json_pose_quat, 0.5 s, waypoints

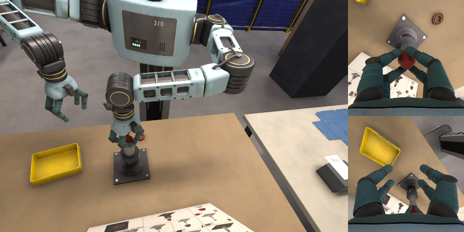R 398 -210 1080, 0 1 -100, -92 40 0, 54, tips 19 -34 131, 19 35 131, -19 35 131, -19 -36 131. L 456 3 1037, 0 0 -100, -84 54 0, 6, tips 24 7 128, 19 -16 130, -19 -4 127, -19 11 129. Base. Camera 784 144 1544, -69 0 -73, -12 99 11
{"right": {"position": [0.398, -0.210, 1.080], "rotation": [0.001, -0.547, 0.837, 0.003], "gripper": 0.054, "thumb": [0.019, -0.034, 0.131], "index": [0.019, 0.035, 0.131], "middle": [-0.019, 0.035, 0.131], "ring": [-0.019, -0.036, 0.131]}, "left": {"position": [0.456, 0.003, 1.037], "rotation": [0.001, -0.480, 0.877, 0.002], "gripper": 0.006, "thumb": [0.024, 0.007, 0.128], "index": [0.019, -0.016, 0.130], "middle": [-0.019, -0.004, 0.127], "ring": [-0.019, 0.011, 0.129]}, "base": [0.000, 0.000, 0.000]}

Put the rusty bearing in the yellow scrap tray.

{"right": {"position": [0.397, -0.211, 1.080], "rotation": [0.001, -0.547, 0.837, 0.002], "gripper": 0.039, "thumb": [0.019, -0.028, 0.131], "index": [0.019, 0.029, 0.131], "middle": [-0.019, 0.028, 0.131], "ring": [-0.019, -0.029, 0.131]}, "left": {"position": [0.453, 0.001, 1.040], "rotation": [-0.001, -0.471, 0.882, 0.001], "gripper": 0.061, "thumb": [0.019, 0.039, 0.131], "index": [0.019, -0.038, 0.132], "middle": [-0.019, -0.039, 0.132], "ring": [-0.019, 0.039, 0.131]}}
